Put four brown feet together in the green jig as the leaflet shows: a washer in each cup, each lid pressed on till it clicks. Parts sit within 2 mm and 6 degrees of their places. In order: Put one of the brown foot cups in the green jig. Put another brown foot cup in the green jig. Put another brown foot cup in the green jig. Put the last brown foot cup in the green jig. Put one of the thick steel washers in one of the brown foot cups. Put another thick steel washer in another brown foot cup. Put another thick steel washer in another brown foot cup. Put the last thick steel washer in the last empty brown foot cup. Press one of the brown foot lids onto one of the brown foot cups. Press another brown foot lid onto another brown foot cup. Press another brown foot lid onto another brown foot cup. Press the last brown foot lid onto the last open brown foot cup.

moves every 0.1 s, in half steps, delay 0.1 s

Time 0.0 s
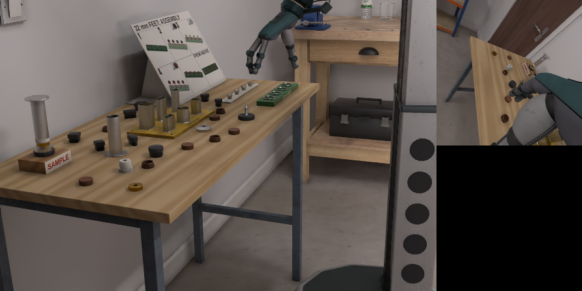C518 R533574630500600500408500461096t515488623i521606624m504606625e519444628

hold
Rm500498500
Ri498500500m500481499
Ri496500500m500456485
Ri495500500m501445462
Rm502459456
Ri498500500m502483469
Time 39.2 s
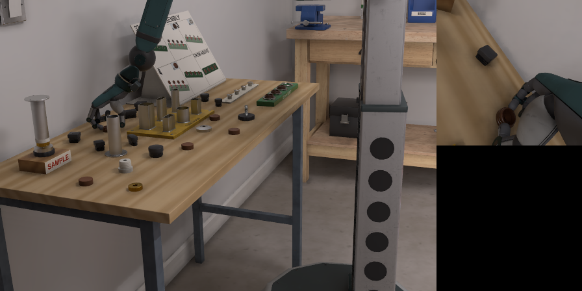C518 R415625670500600500400500505015t517524606i518565608m506544567e485494670

R502442504
R507424506t500505498i501492497m500500497
R521414517500504500500
R537414529499506498500
R557432542499510498500
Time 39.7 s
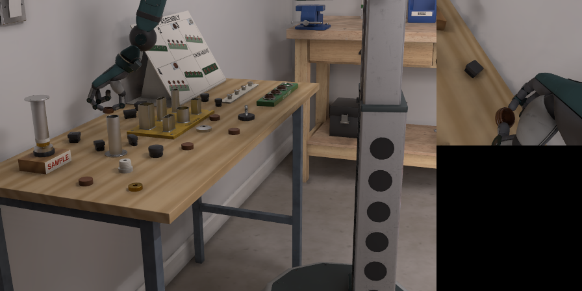C518 R418608672499600500400499506015t518525607i517565608m506544564e485476671

R573456555499512498500
R581480562499514498500
R584496565500516500500t499505497m500501499
R585504567500516500500
R585508567501518497500
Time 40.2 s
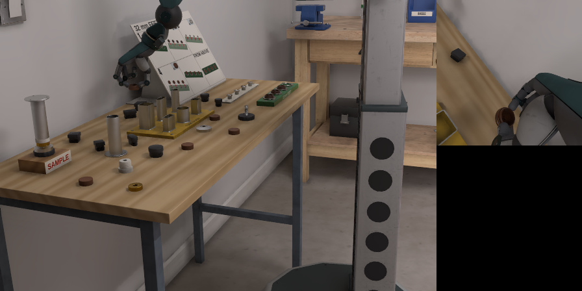C518 R439598688499600500402499520015t518525607i517565608m506545563e491460683

R586508569501518497500
R586506569500520500500
R585506567500522500500
R586506569499522498500
R586508569501524497500
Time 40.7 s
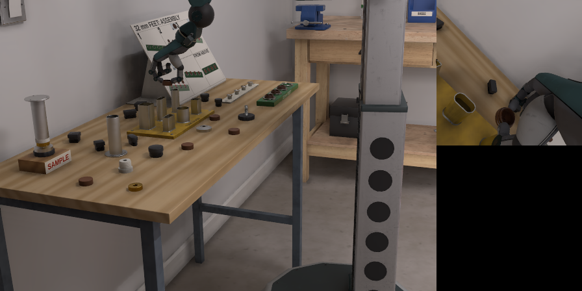C518 R462599705499600500408499538015t518525607i517565609m506545563e496459698

R586508569502524499500
R588506568502526499500
R588506568500528500500
R588506568500528500500
R588506568502528499500
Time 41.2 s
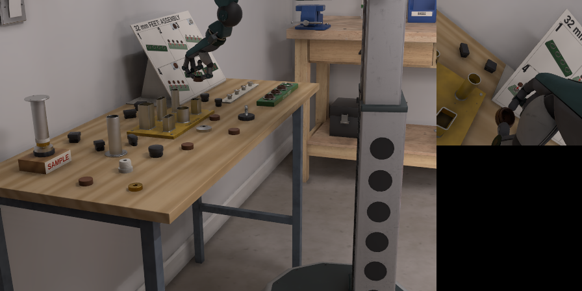C518 R486601723499600500420500560015t518525607i517565609m506545563e506461716

R589506570502530499500
R589506570499530498500
R588506568499530498500
R588506568502532499500
R590506569502532499500
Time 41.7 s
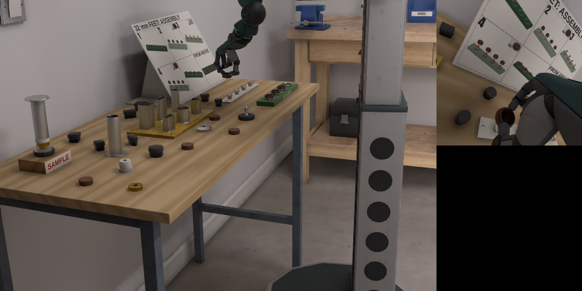C518 R506602739500600500438500578015t518525607i517565609m506545563e519462729

R590506569502532499500
R590506567502530499500
R589506565499530498500
R590506567499530498500t498504497
R590506567502528499500
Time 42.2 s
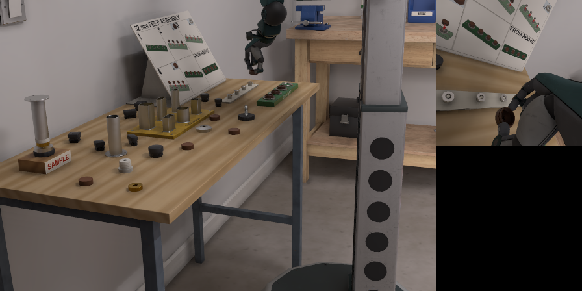C518 R530604757500600500463500593015t518525607i517565609m506545563e540464742

R589510565502526499500
R588514563502526499500
R578522555499522498500
R564532545499516498500
R544536530502510499500
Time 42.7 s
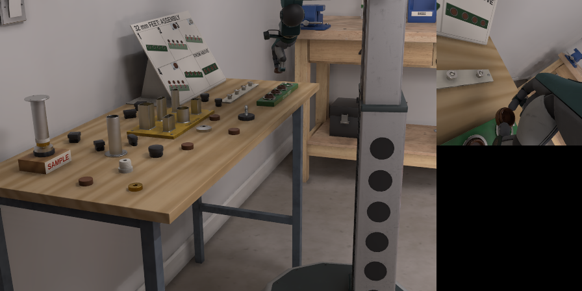C518 R552608774500600500487500599015t517525607i517565609m506545563e559467748

R524532513502506499500
R511518504
hold
hold
R500500500
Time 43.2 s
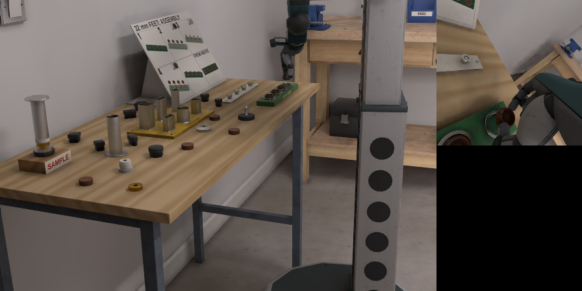C518 R558614778500600500492500600015t517525607i517565609m506545563e564474750

R500502500
R499514498
R501524497
R501524497
R501520497t498503498i501494497
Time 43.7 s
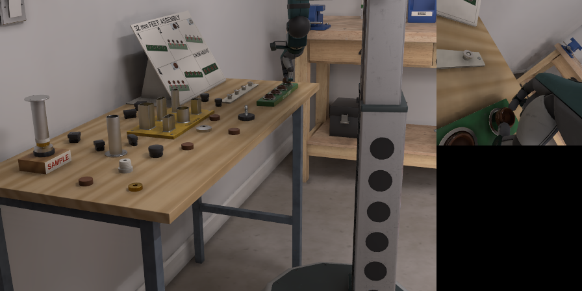C518 R558619778500600500492500600015t517525607i517565609m506545563e564478750

R500512500t499501499i500498499
Rt500499500i500501500
Rt500496500i500503500
Rt500494502i499505500
Rt500495499i499508499m500499505
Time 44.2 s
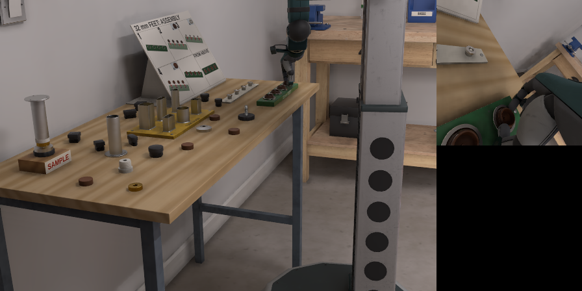C518 R558620778500600500492500600018t516523607i517567609m506545563e564479750

Rt500498499m500499506
Ri500503499m500500506
Rm500500506
Rm500500505
Rm500499504
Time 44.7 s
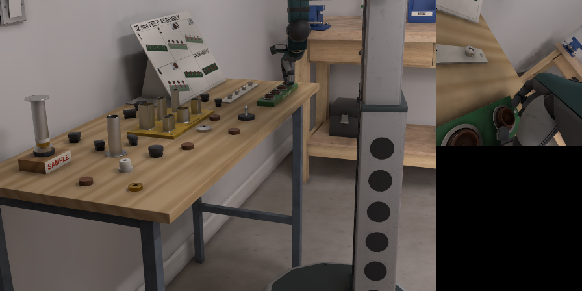C518 R558620778500600500492500600024t516520607i517574607m506544571e564479750

hold
Rm500500501
R500498500
R500486500
R496472502
R484464507500496500500
